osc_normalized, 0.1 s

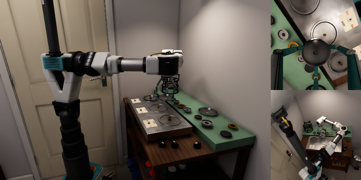R 418 -539 934, 0 -1 -100, 46 89 -1, 101, tips 0 -56 199, 50 29 200, -49 29 200. Base. Camera -637 -699 1335, 89 34 -32, 34 -94 -3

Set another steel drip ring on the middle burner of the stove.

[-0.105, 0.052, -0.015, 0.000, 0.000, 0.000, 0.01, 0.000, 0.000, 0.000, 0.000, 0.000, 0.000, 0.000, 0.000, 0.000, 0.000, 0.000, 0.000]
